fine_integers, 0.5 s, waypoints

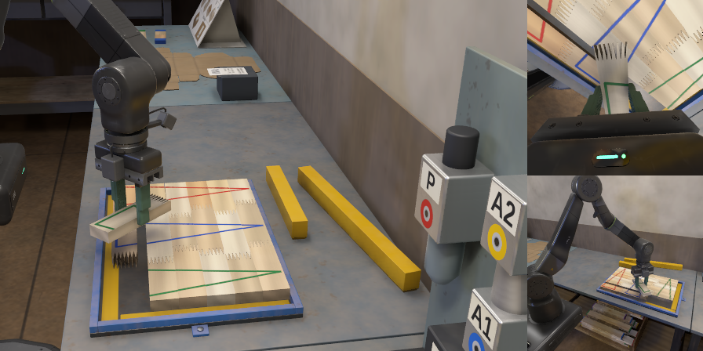R 415 -349 91, 0 0 -100, 70 -71 0, 42. Base. Camera 447 -1388 619, 17 90 -41, 98 -17 2
41550,-34933,9066,-29026,-11963,-53,4219,0,0,0

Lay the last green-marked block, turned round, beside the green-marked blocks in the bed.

40165,-45876,8168,-23139,-21232,20,3227,-2,-5,2
